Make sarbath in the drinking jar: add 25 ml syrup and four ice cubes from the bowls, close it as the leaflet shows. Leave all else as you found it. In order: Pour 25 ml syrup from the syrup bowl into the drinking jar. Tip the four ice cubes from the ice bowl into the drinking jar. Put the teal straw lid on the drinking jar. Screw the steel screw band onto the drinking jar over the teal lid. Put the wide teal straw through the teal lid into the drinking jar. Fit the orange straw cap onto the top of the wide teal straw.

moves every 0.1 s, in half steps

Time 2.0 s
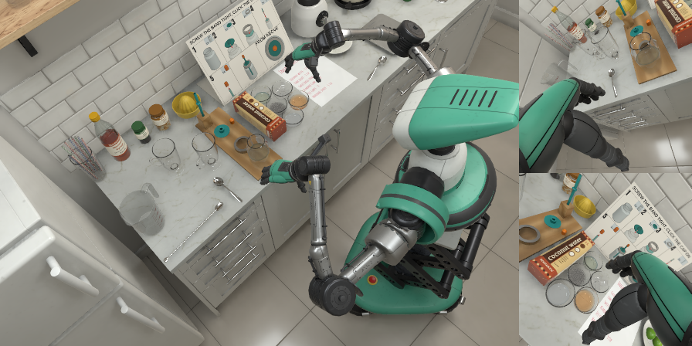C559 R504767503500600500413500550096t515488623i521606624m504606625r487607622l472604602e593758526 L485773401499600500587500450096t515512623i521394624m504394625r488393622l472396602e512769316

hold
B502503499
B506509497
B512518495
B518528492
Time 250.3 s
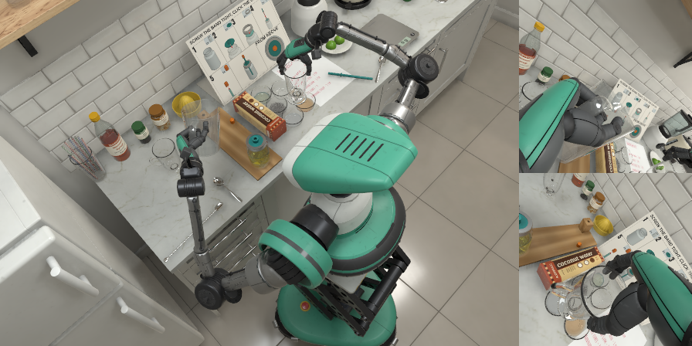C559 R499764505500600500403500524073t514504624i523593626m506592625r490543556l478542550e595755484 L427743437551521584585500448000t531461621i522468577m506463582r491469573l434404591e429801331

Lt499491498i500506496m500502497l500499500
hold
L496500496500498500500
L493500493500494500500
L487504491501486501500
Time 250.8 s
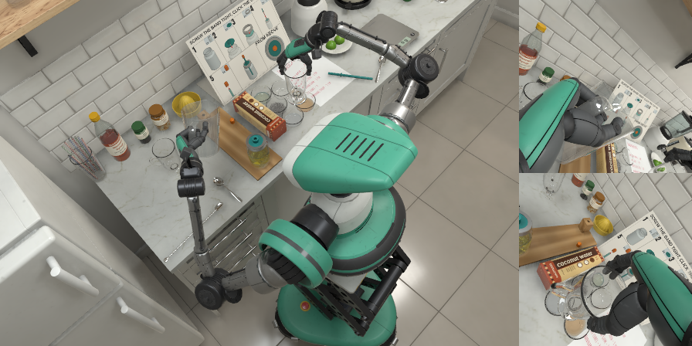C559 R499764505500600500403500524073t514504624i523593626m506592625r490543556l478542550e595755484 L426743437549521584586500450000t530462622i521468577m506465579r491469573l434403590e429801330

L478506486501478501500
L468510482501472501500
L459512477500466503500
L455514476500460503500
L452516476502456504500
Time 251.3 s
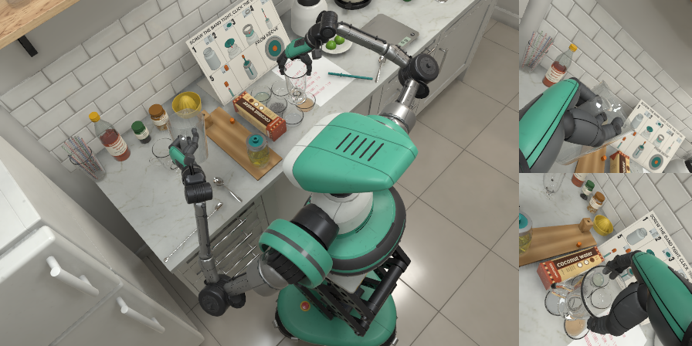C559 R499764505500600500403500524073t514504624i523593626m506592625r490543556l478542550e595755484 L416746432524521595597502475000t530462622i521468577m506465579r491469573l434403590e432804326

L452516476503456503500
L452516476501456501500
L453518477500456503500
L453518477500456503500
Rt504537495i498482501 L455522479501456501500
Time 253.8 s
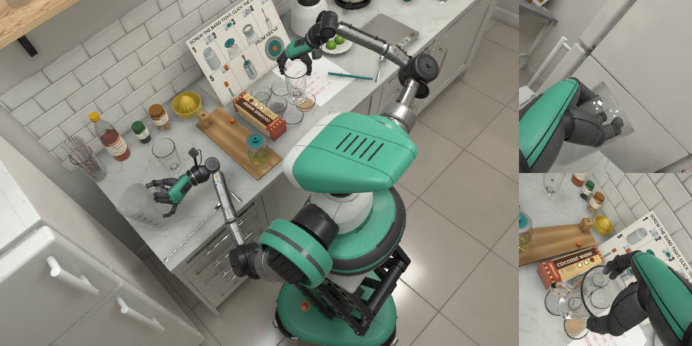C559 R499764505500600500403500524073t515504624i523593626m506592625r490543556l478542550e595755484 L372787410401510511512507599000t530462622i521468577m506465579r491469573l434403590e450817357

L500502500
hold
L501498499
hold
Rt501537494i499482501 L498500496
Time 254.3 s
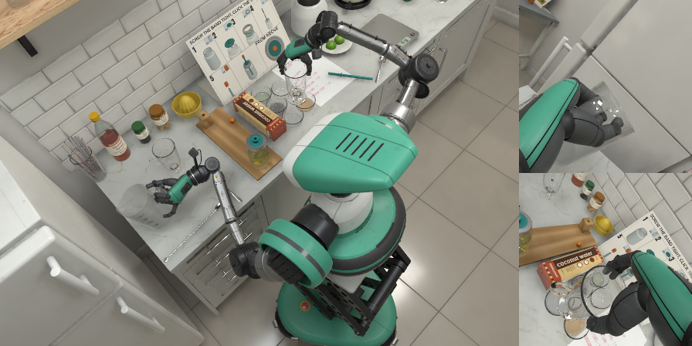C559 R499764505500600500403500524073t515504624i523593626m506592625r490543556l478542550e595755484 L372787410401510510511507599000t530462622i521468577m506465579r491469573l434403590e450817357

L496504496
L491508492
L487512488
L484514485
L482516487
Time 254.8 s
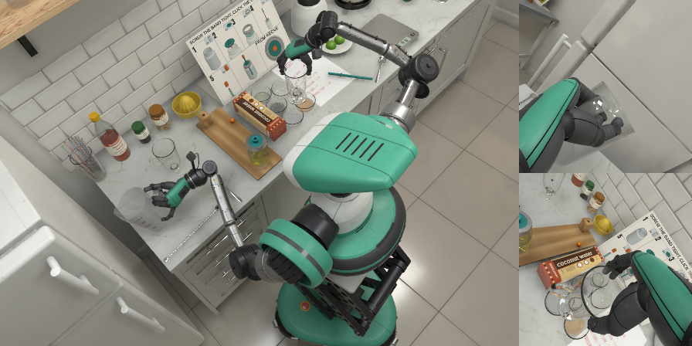C559 R499764505500600500403500524073t514504624i523593626m506592625r490543556l478542550e595755484 L369790408401510510511507599000t530462622i521468577m506465579r491469573l434403590e450817355

L485518487
L489518488
L494518492
L500518494
L507518495i499503496m500501496
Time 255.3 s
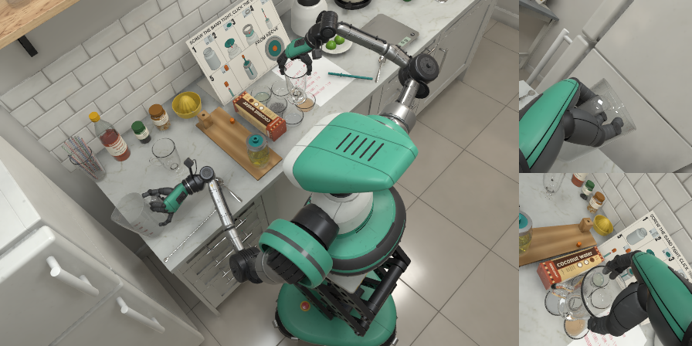C559 R499764505500600500403500524073t514504624i523593626m506592625r490543556l478542550e595755484 L367795405401510511511507599000t530462622i521468577m506465579r491469573l434403590e450818353

L513518498i499505494m500501495
L515518498t498490497i498505494m500501497
L517516496i499505495m500500501
L515516495
L514518496t500491498i501506496r501500501
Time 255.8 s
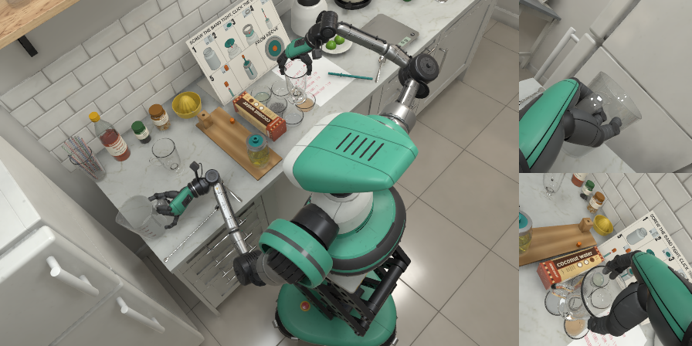C559 R499764505500600500403500524073t514504624i523593626m506592625r490543556l478542550e595755484 L370800405401510511511507599000t528461621i520468577m506466576r491469573l434403591e453820351

L515518498i502506497
Rt504537495 L515518498i503506497
L514516499
L514514499i502506497r499500499
L513514498i501506497r499500498
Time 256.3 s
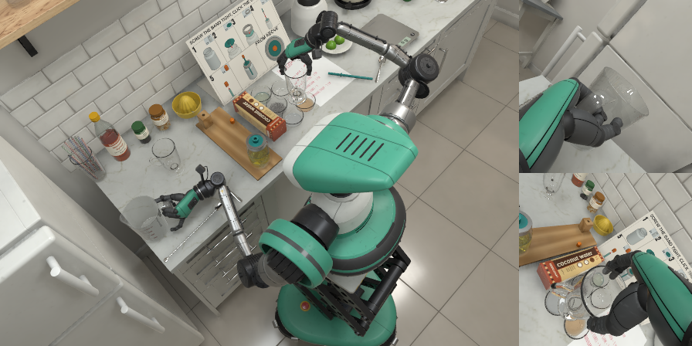C559 R499764505500600500403500524073t515504624i523593626m506592625r490543556l478542550e595755484 L374804405401510511512507599000t529462622i522468577m506466577r491469574l434403591e456822350

L507508498t498489497i500506497r498500497
L504504498i498506497
Li499504496r499501498
Li500503497r501501500
Lr502501501
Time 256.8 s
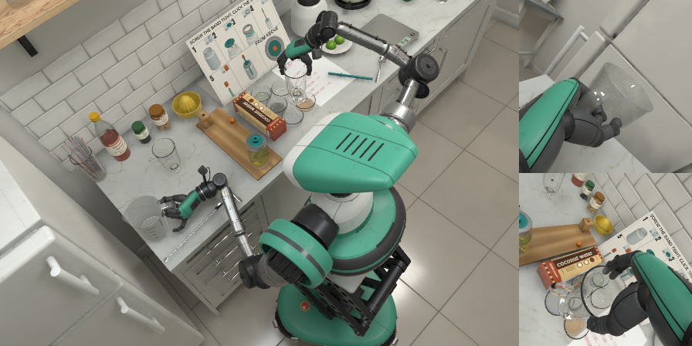C559 R499764505500600500403500524073t515504624i523593626m506592625r490543556l478542550e595755484 L375806404401510511512507599000t527461622i521468577m506466577r490469572l434403591e457822349

Lt500497499i499501504m500501505r502501504
Lt511518498i499500506m500496510r499497510
Lt512526500m500496510r498497510
Lt511535501i500499506m500495510r497496510
Lt509530499i500500505m500498507r499495510
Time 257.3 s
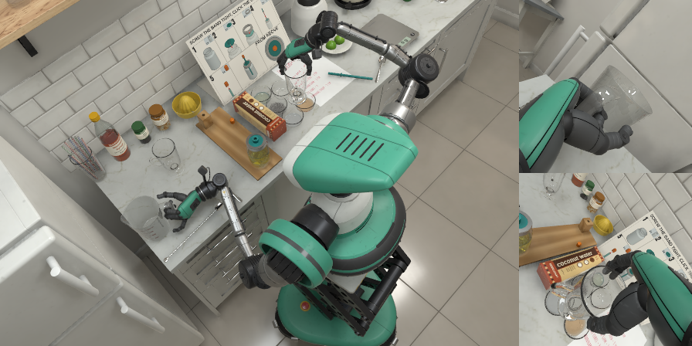C559 R499764505500600500403500524073t515504624i523593626m506592625r490543556l478542550e595755484 L375806404401510511511507599000t537479621i520468582m506463587r490467582l434403591e457822349

Lt502527499i500500505m500499506r500496508
Lt496523497i500501504m500500505r501497506
Lt491520497i500500504m500500505r501499505
Lt492518495i500500504m500500505r501500504
Lt494512496i500500505m500500505r500500504
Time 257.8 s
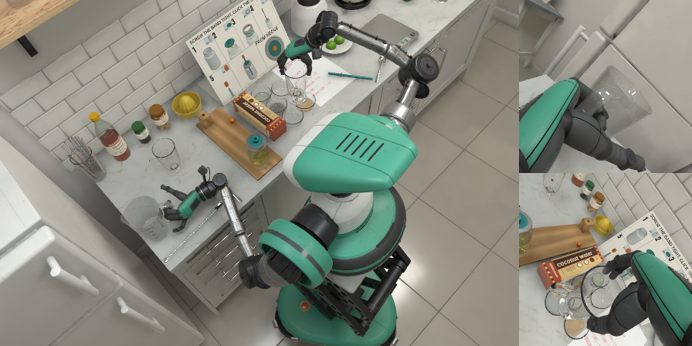C559 R499764505500600500403500524073t515504624i523593626m506592625r490543556l478542550e595755484 L375806404401510511511507599042t535521619i520468590m506461597r490463594l434403591e457822349

Li500500504m500499505r500500504
Li500500504m500499505r500499504
Li500500504m500499505r500499504
Lt498493503m500500504r500500503l504499502
Li500499504m499499504r500499504l508498505
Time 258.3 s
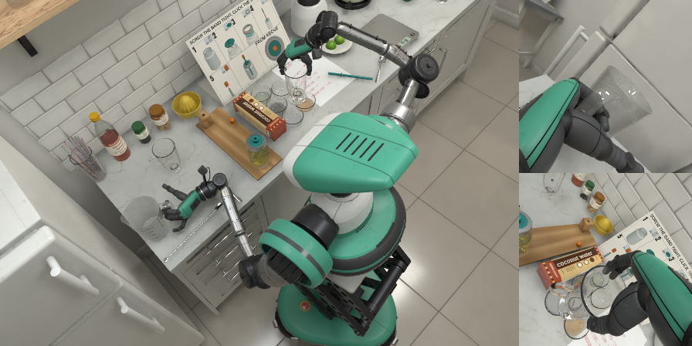C559 R499764505500600500403500524073t515504624i523593626m506592625r490543556l478542550e595755484 L375806404401510511511507599046t532525617i520468596m506461604r490462600l434403591e457822349

Lt499493503i500499504m499498505r500499504l508498505
Li500499504m499497505r500498504l509499505
Li500499504m500497505r500498504l509500505
Li500499504m500497505r499498504l512507505
Li500498504m501497505r499498504l511508505
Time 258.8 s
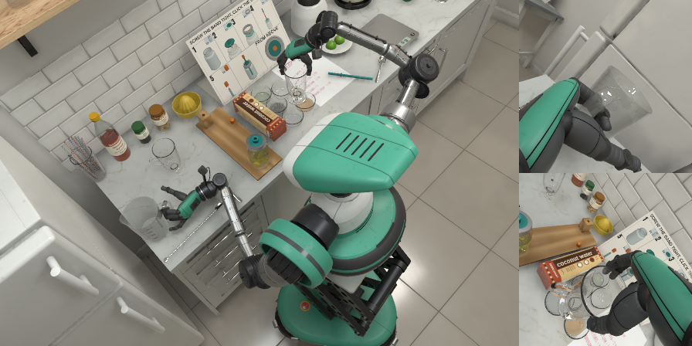C559 R499764505500600500403500524073t515504624i523593626m506592625r490543556l478542550e595755484 L375806404401510511511507599041t531518621i520466603m505458612r490460607l450402599e457822349

Li500498504m500498504r499498504l508509504
Li500498504m499498504l506510503
Li500498504m500499503l505511502
Li500498503m500501500l505511502
Li500498504m500502497l505509501
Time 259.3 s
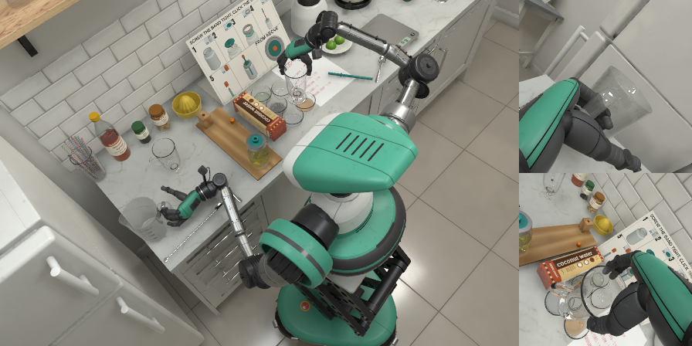C559 R499764505500600500403500524073t515504624i523593626m506592625r490543556l478542550e595755484 L375806404401510511511507599043t531517621i520463609m505456617r489458611l461418604e457822349

Lm500503496l504508501
Li500498503m500501497l504508501
L499500501i500498503m500500499l503508501
L498500506i500497503l503508501
L497498513m500499501l504508500e491494510
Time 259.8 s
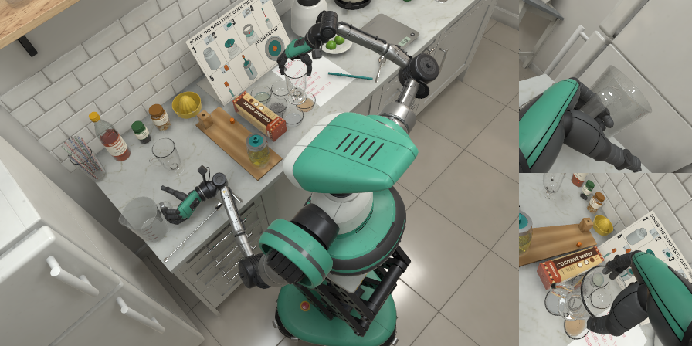C559 R499764505500600500403500524073t515504624i523593626m506592625r490543556l478542550e595755484 L375806405401510511511507599044t531517621i520459615m505458613r489458611l467431606e457822350

L497498519i500499501l504508500
L496500523500502500500l504508499
L495500527l504508499
L493500526501504499500l504508498
L492500525l504508498
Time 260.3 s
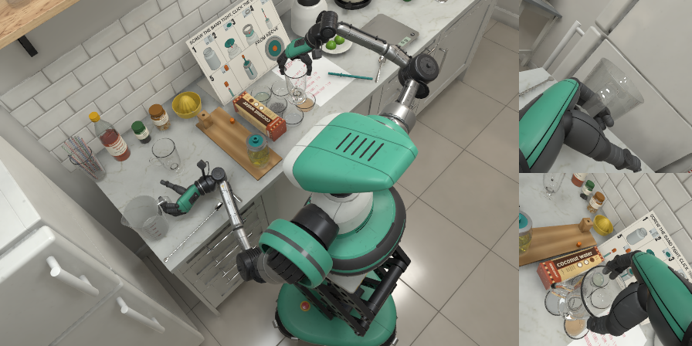C559 R499764505500600500403500524073t515504624i523593626m506592625r490543556l478542550e595756484 L373806411401510512513507599045t531517621i520458616m505457614r489458611l472443605e455820355

L490500523500504500500l504508498
L487500523500504500500l504507498
L486498522500504500500l504507498
L486500522500504500500l503505498
L484500521500504500500
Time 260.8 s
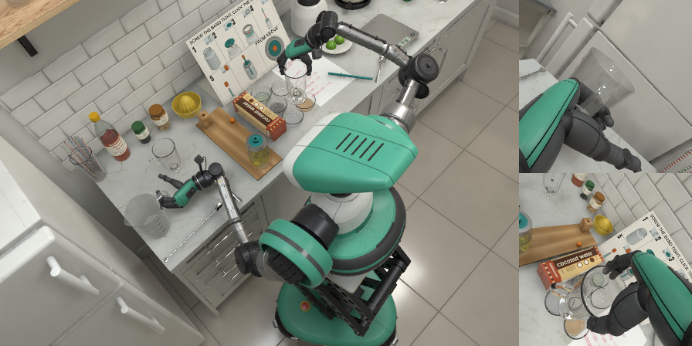C559 R499764505500600500403500524073t515504624i523593626m506592625r490543556l478542550e595756484 L370806418402510515516507599045t531518621i520458616m505457614r489458611l477454602e454818360

L483498519500504500500l501502499
L481498518500504500500l501502498
L481500518501506499500l502503498
L481500515m500499501l502503498
L480500514500504500500l502503498
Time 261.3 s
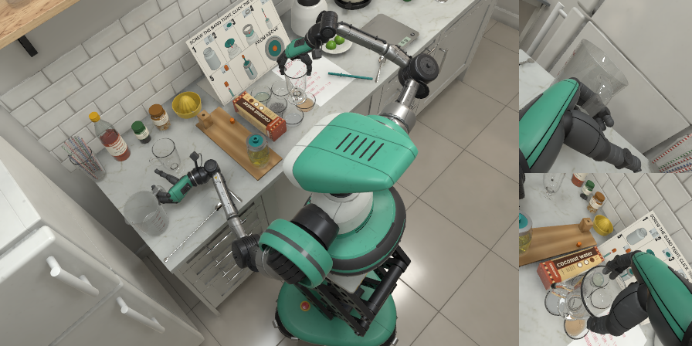C559 R499764505500600500403500524073t515504624i523593626m506592625r490543556l478542550e595756484 L365806423402510518519507598044t531518621i520458616m505458614r489458611l478456601e452815364

L478500513m500498502l501503499
L478500510m500497502l501502500
L482500508501502499500m500496501l500501501
L488500505m499496500l499499501
L493498502l499498500
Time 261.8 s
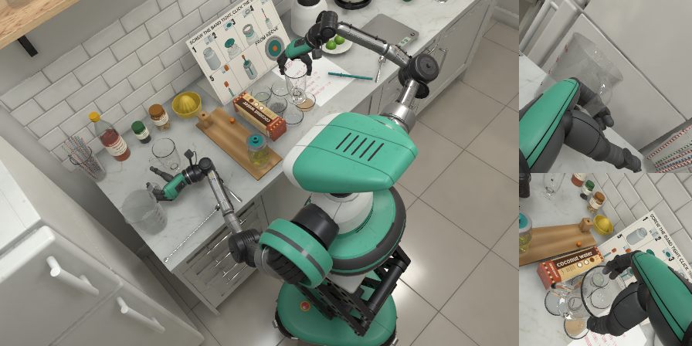C559 R499764505500600500403500524073t515504624i523593626m506592625r490543556l478542550e595756484 L360806426403510520521507598045t531518621i520458616m505457614r489457611l478456602e450812367

L497500500500502500500l499498499
Lm500498501l500499498
L500500497m500501501l501500498
Lm501503501l502502499
Li501497503m500499504r500495505l501500502
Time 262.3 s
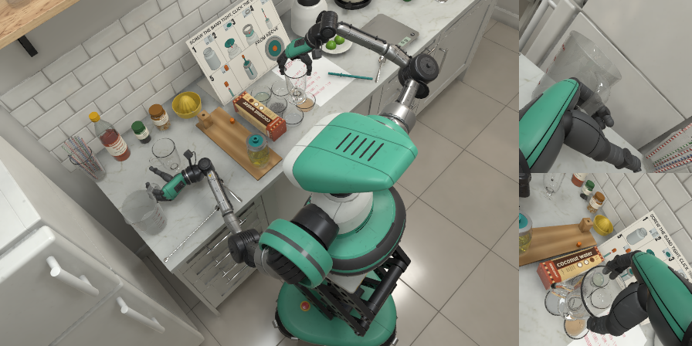C559 R499764505500600500403500524073t515504624i523593626m506592625r490543556l478542550e595756484 L360806426403510521521507597045t531517621i520458616m505456615r489458611l478454600e449812367

Li501487506m499487507r498488507l498489505
Li500487506m499489505r499487507l499489505
Li500488505m499490504r501488505l499488504
Li500488504m500489503r501488503l499488503
Li500489502m500489502r501489502l498488503
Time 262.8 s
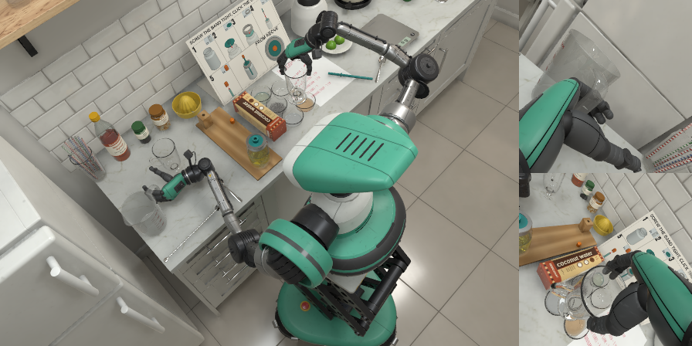C559 R499764505500600500403500524073t515504624i523593626m506592625r490543556l478542550e595756484 L360806426403510521521507597060t531517621i520442624m504443622r488441620l476441606e449812367

Li500490501m500490502r500489502l497488502
Li500490501m500489502r499489501l498490501
Li501490501m499489502r499490501l497488500
Li501488501m499489501l499493501
Li501489500m498490500
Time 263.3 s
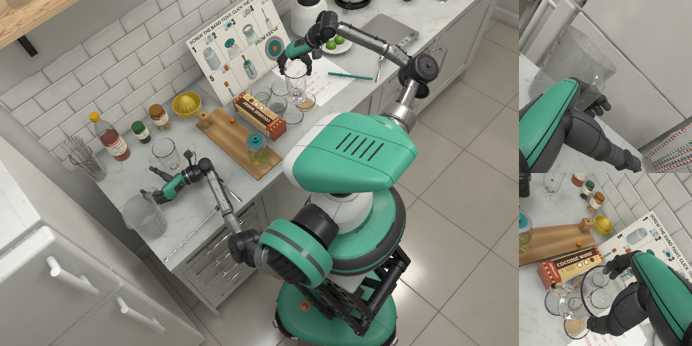C559 R499764505500600500403500524073t515504624i523593626m506592625r490543556l478542550e595756484 L359806426403510521521507597077t530518621i521425626m503426625r488425622l472422608e449812367

Li501490499m498490499
Li500495499
Li500503500m500497500l500501501
Li499507500m502504500l500502501
Li499507500m502507500l500503501
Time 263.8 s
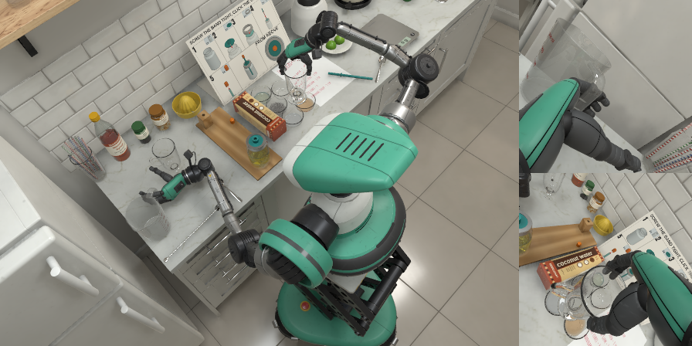C559 R499764505500600500403500524073t515504624i523593626m506592625r490543556l478542550e595756484 L359806426403510521522507597083t530517621i521420625m502419625r487424622l472422610e449812367

Li500505500l500503500
Ll500502499
Lm501502501r500498500l502498500
Ll503499501
Lm500501501r500498500l502499501
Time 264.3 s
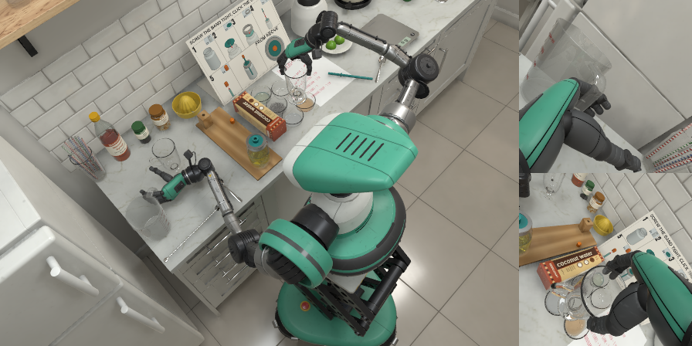C559 R499764505500600500403500524073t515504624i523593626m506592625r490543556l478542550e595756484 L360806426403510521521507597077t530517621i521425625m504425625r487423622l473423610e450812367

Ll500498500
Ll499495500
Ll499495500
Ll499495500
Ll499494499
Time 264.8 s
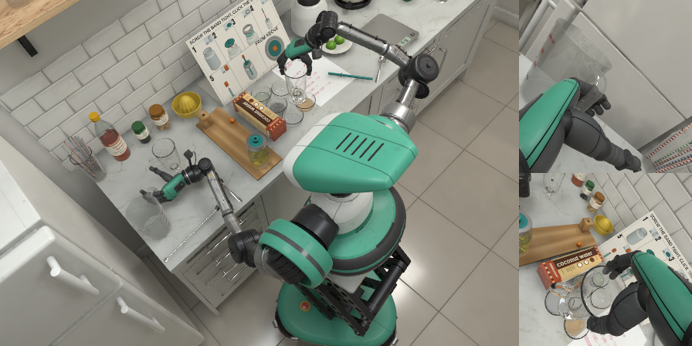C559 R499764505500600500403500524073t515504624i523593626m506592625r490543556l478542550e595756484 L360806426403510521521507597077t530517621i521425625m504426626r487422622l474417610e449812367

Ll499495499
hold
hold
L504498498
L507498498
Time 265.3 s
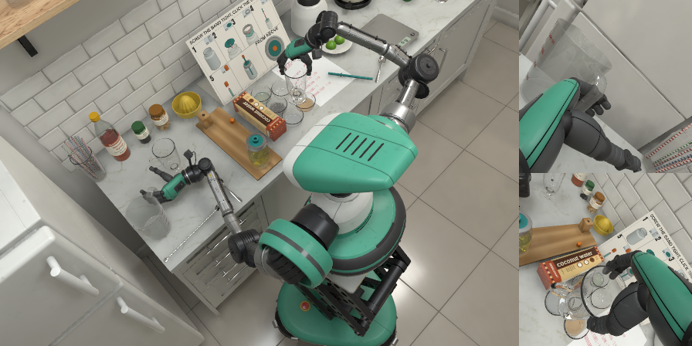C559 R499764505500600500403500524073t515504624i523593626m506592625r490543556l478542550e595756484 L360806426403510521521507597077t530517621i521425625m504426626r487422622l473412609e450812367

L511500497
L515498495
L519498493
L519498493
L519500490
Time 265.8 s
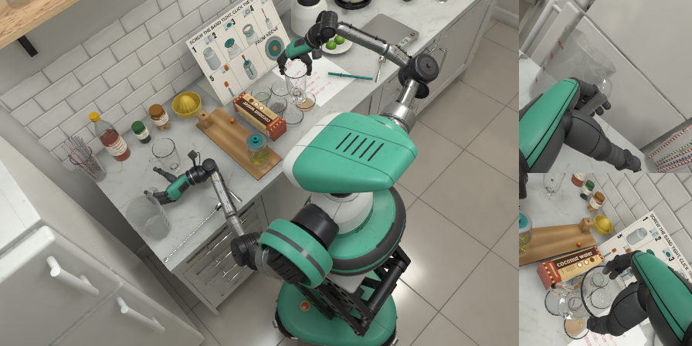C559 R499764505500600500403500524073t515504624i523593626m506592625r490543556l478542550e595756484 L364806425403510521522507597077t530517621i521425625m504426626r487422622l473412609e451814365

L519498488
L520500486
L523500486m500500499
L525498487e505508483
L528498490e505508486
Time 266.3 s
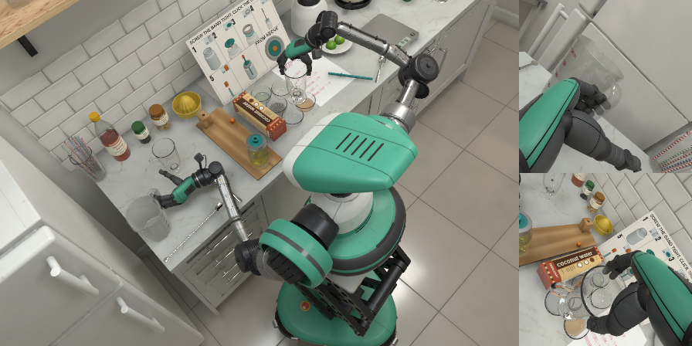C559 R499764505500600500403500524073t515504624i523593626m506592625r490543556l478542550e595755484 L370806421403510521522507597077t530517621i521425625m504426625r487422622l473412609e454818360

L528498490
L531500490
L531498490
L529500491m500500501
L522498493
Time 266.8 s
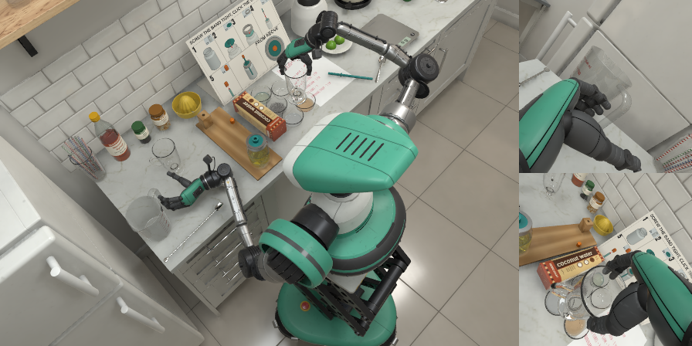C559 R499764505500600500403500524073t515504624i523593626m506592625r490543556l478542550e595755484 L378806419403510521522507597077t530517621i521425625m504426625r487422622l473412609e457820356

L515498495
L507498498
hold
L500500500
hold
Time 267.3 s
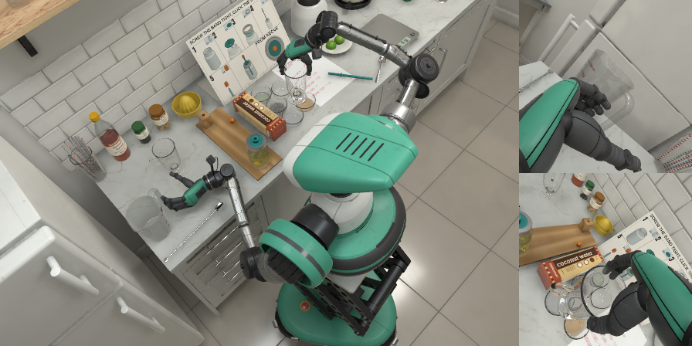C559 R499764505500600500403500524073t515504624i523593626m506592625r490543556l478542550e595755484 L380806419403510521522507597077t530517621i521425625m504426626r487422622l473412609e457821356

hold
R493496493 L506498500
R481496488500502500500 L513496503
R465496479500506500500 L523494507
R449498470500508500500 L533492511
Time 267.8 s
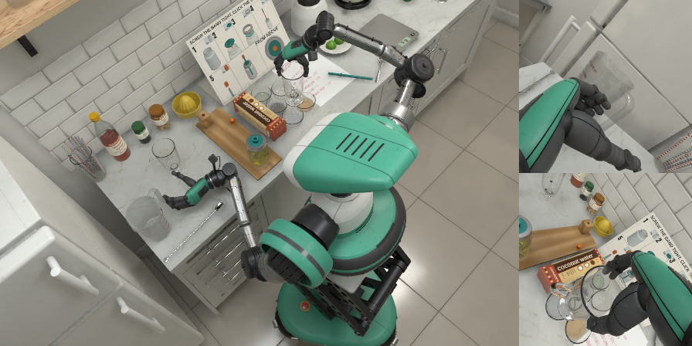C559 R495764503500600500403500526073t515504624i523593626m506592625r490543556l478542550e591757486 L383805419403510521522507597077t530517621i521425625m504426626r487422622l473412609e458821356

R434500463500508500500 L542490513500508500500
R425502458500508500500 L549486511501516499500
R421504454500510500500 L554482508501526499500
R421504454501510501500 L554480505503534500500e508516446
R422506455501510501500 L554480505503542500500e503514433
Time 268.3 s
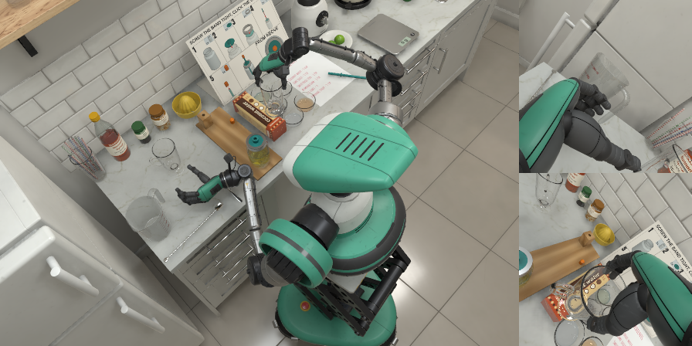C559 R475766492500600500406500534073t515504624i523593626m506592625r490543556l478542550e569763493 L396802423408511538539506592077t530517621i521425625m504426626r487422622l473412609e462825350

R422508455500510500500 L555480504503546500500e503512428
R422512455500510500500 L555482504503548500500e501508423
R422512455500510500500 L553484507503548500500e497500425
R422512455501510501500 L553490510501548499500e493494427
R422514455501510501500 L553494512501548499500e489488428
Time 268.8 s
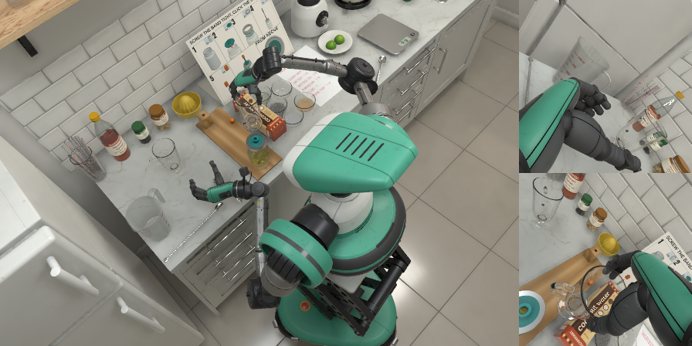C559 R454769481500600500410500543073t515504624i523593626m506592625r490543556l478542550e546764493 L412798426433512573574504567077t530517621i521425625m504426626r487422622l473412609e462826330

R424518456500510500500 L552498514503548500500e483484429
R424518456500510500500 L551500515503550500500
R424518459501510501500 L549502517503550500500
R425520458500510503500 L549502517503550500500
R425522458500510503500e434494469 L549504517501548499500
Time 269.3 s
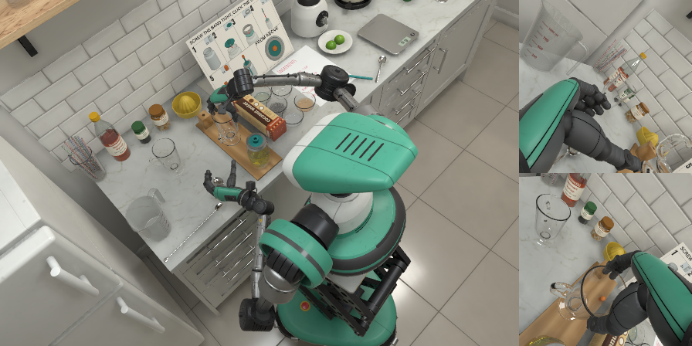C559 R436774471501600500414501550073t515504624i523593626m506592625r490543556l478542550e526764487 L425798431468511594595503532077t530517621i521425625m504426626r487422622l473412609e457820313

R425524458501510501500e436492464 L548508518501548499500
R428524460501510501500 L547514520501550499500
R436528464499508501500 L547518520501550499500e486470461
R450532472499508501500 L547522520501550499500e501484472
R465534479 L545522521503548500500e495486482
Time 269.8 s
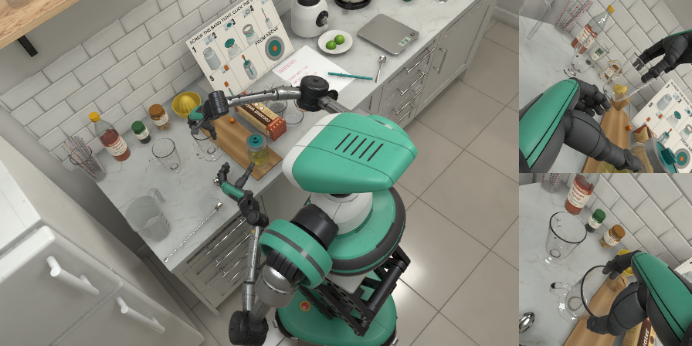C559 R416782460500600500419501559073t515504624i523593626m506592625r490543556l478542550e510763477 L442803437517510598599500483077t530517621i521425625m504426626r487422622l473412609e452813303

R481536488501502501500 L541520520503542500500e478482491
R491534498 L534516516501534499500
R499534499 L522512511500524500500
R500528500 L513508506500516500500
R501518499 L506504502500508500500
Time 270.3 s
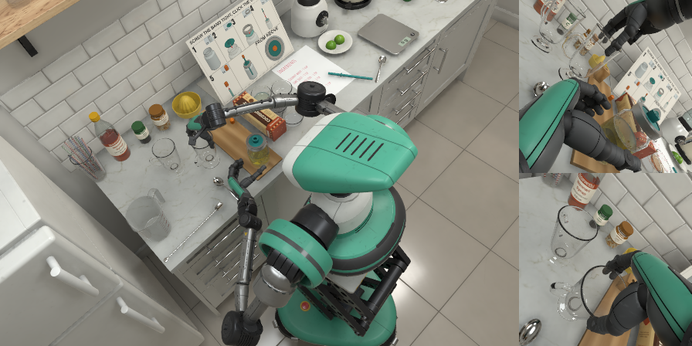C559 R413792458500600500420500559073t515504624i523593626m506592625r490543556l478542550e509767475 L451807440543509590590499457077t530517621i521425625m504426626r487422622l473412609e447809303

R503510500
hold
R500498500
hold
hold
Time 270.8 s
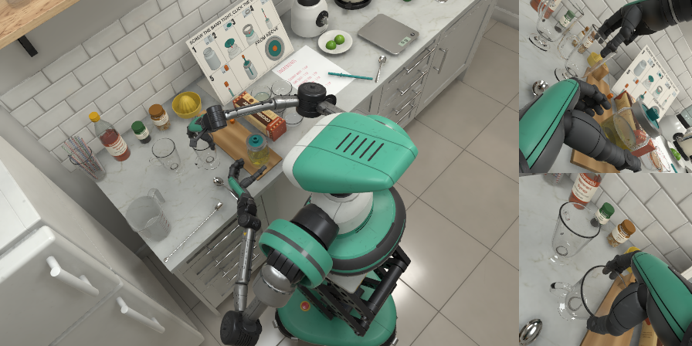C559 R413794458500600500419500559073t515504624i523593626m506592625r490543556l478542550e509768475 L451807440544509589590499456077t530517621i521425625m504426626r487422622l473412609e447809303

Lt490486504i500485500m500484500r500487500l500495499
R503500500 Lt485485503i500479500m500480500r500482500l499491497
R503504500 Lt487492503i500477500m500477500r500482499l499487495
R500506500 Lt493505499i499484499m500480499r500482499l500489495
R500504500 Lr500488500l500492496
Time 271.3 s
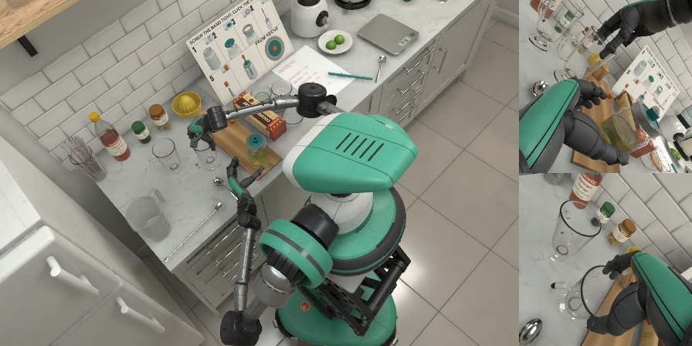C559 R413795458500600500419500559073t515504624i523593626m506592625r490543556l478542550e509769476 L451807440544509589590500456092t516508624i521400625m504401626r487401621l472400605e447809303

R500504500 Li500494499r500492500
R501502499
R501502499
R501502499
R501502501t502537495i498483501m501483499
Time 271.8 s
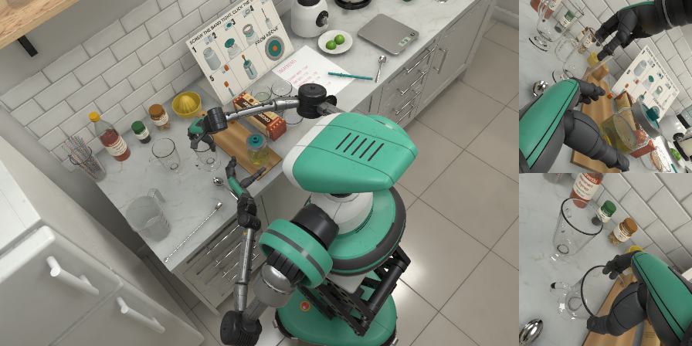C559 R413796458500600500420500559073t515504624i523593626m506592625r490543556l478542550e510769476 L451807440544509589590500456096t515512623i521394624m504394625r487393622l472396602e447809303

R500502500
R501504499
R501496499
hold
R500498500
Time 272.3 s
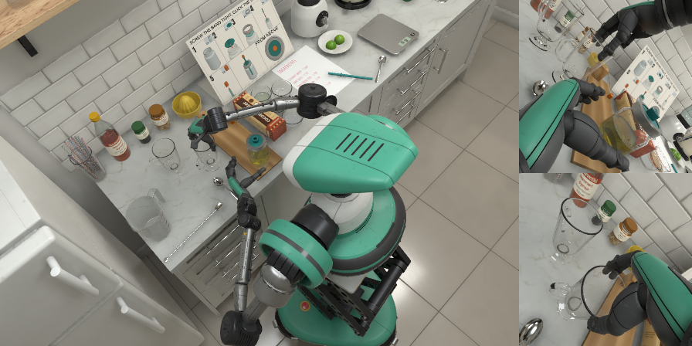C559 R413796458500600500419500559073t514504624i523593626m507592626r490543556l478542550e510769476 L451807440544509589590500456096t515512623i521394624m504394625r487393622l472396602e447809303

hold
hold
hold
R500500500t501519499i499491501m500491500 L503500505
Rt500499500i500499500m500499500 L506502511
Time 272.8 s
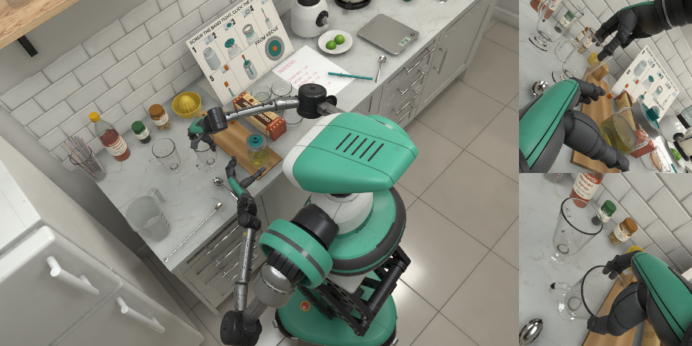C559 R413796458500600500419500559074t514504624i523593626m507592626r490543556l478542550e510770476 L451807440544509589590500456096t515512623i521394624m504394625r487393622l472396602e447809303

Ri500501500m500501500 L510504519
Rt500499500i500502500m500502500 L513506528
Rt500499500i500502500m500502500 L516506533500502500500
Rt500498500i500502501m500503500 L519506536
Rt500489500i499505500m500508500r500498504l500498503 L519508539
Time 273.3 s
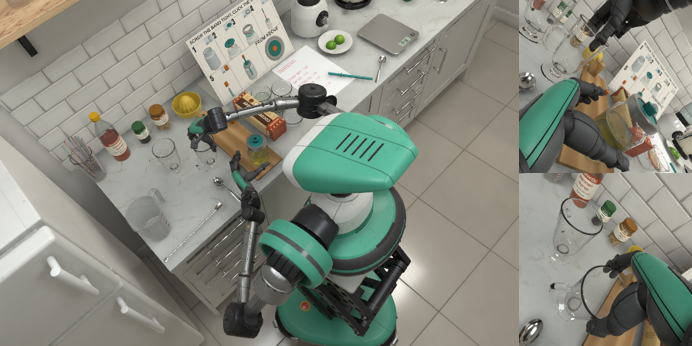C559 R413796458500600500419500559081t514500624i524598626m507595626r490543556l478542550e510770476 L455809448545509589589500455096t515512623i521394624m504394625r487393622l472396602e448814311

R501498499t501488499i499507499m500511500l500499503 L521508540
R501492499t501491499i500508497m500508499r500498507l501498506 L518506537e505518539
R501484499m500503499r500500504l501499503 L515506532e505512534
R500474500i501506498r500500504l501498503 L511506521e504508522
R500464500t500501500i500503499r500500502l501499503 L506502511e503504511
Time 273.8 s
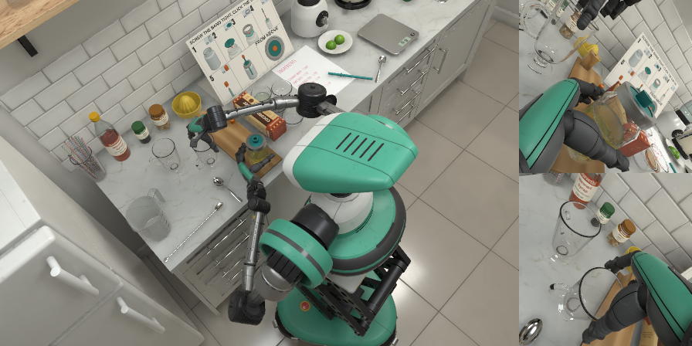C559 R413793458500600500419500559096t515489623i523605625m507604625r490541563l479539556e509768475 L459811457545509589589500455096t515512623i521394624m504394625r487393622l472396602e450818320

R500454500i500501499r500500502 Le502502504
R501450499i500499500r500500502l500500502
R501460499m499500500
R500472500i500499500r500499501l500500501
R500486500i500498501r500499501
